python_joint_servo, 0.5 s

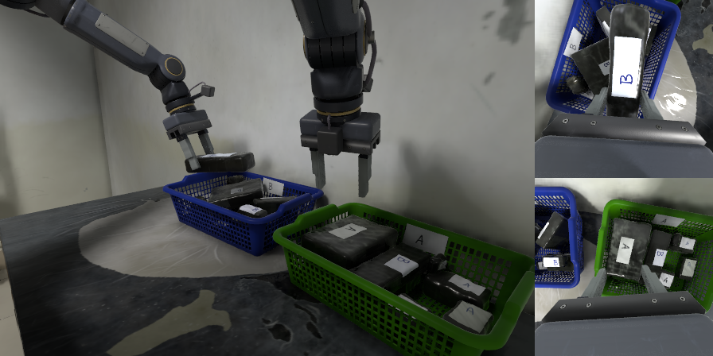R joints -1 51 9 75 -36 44 14, 639 -143 185, 29 7 -96, 23 -97 0, 64. L joints 21 48 17 77 -13 46 -74, 599 228 165, 18 -36 -92, -93 -36 -4, 56. Torso joints 521. Camera 210 -426 337, 65 71 -28, 74 -67 1
right.servo_j([-0.015, 0.894, 0.163, 1.307, -0.629, 0.768, 0.236])
right.gripper.move(0.064)
left.servo_j([0.364, 0.839, 0.298, 1.352, -0.231, 0.806, -1.283])
left.gripper.move(0.056)
torso.move(0.521)

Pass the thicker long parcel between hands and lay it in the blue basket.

right.servo_j([0.079, 0.975, 0.048, 1.198, -0.600, 0.695, 0.369])
left.servo_j([0.387, 0.777, 0.224, 1.540, -0.171, 0.500, -1.066])
left.gripper.move(0.048)
